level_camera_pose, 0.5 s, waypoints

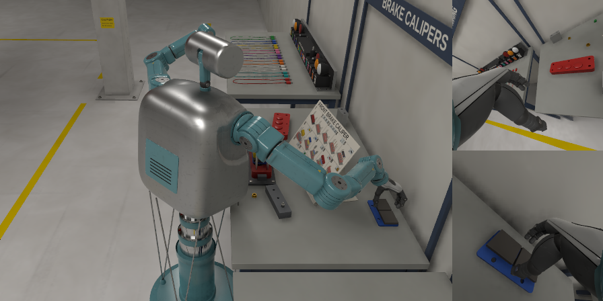R 638 1028 1264, 1 100 0, 100 -1 2, 68, tips 15 5 124, 24 88 125, 6 88 125. L 7 756 1988, -1 100 0, -81 0 -59, 86, tips 15 4 124, 24 -97 125, 6 -97 125. Base. Camera 1074, 1 53 85, 100 -1 0
R660757566501600500600499502068t500500500i500500500m500500500 L502689747499600500419500441086t500500500i500500500m500500500 B500500500

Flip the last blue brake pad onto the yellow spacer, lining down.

R660764566501600500600499502067t500502500i500499500m500499500 L502689747499600500419500441087i500501500m500501500
